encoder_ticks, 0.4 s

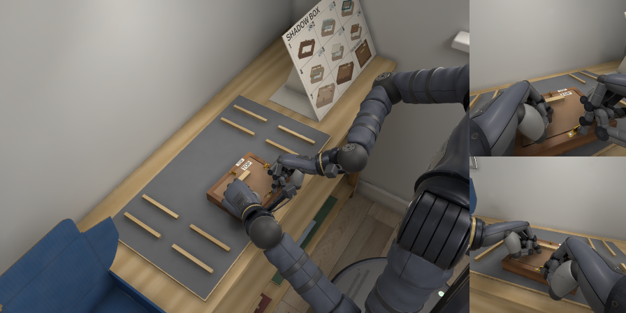R joints 54 17 -91 117 -8 -77 115, 444 121 853, 29 56 -78, 95 -6 31, 0, tips 21 44 80, 19 40 122, 6 43 74, -10 40 66, -22 39 60. L joints -2 17 3 121 48 -58 9, 499 162 849, 25 -60 -76, -94 4 -35, 0, tips 21 -44 80, 17 -50 125, 6 -44 75, -9 -41 66, -22 -38 60. Torso joints 637. Camera 93 712 1789, 41 -51 -76, -81 -59 -4
2658,2239,1008,3384,1957,1177,3351,0,21,44,80,19,40,122,6,43,74,-10,40,66,-22,39,60,2024,2238,2085,3421,2598,1390,2151,0,21,-44,80,17,-50,125,6,-44,75,-9,-41,66,-22,-38,60,637

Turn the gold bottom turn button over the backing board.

2667,2220,1022,3339,1975,1200,3343,0,21,44,80,16,52,126,6,43,75,-10,40,67,-22,39,60,2025,2236,2076,3392,2591,1388,2143,0,22,-45,81,15,-55,126,6,-44,75,-10,-41,66,-22,-38,60,636
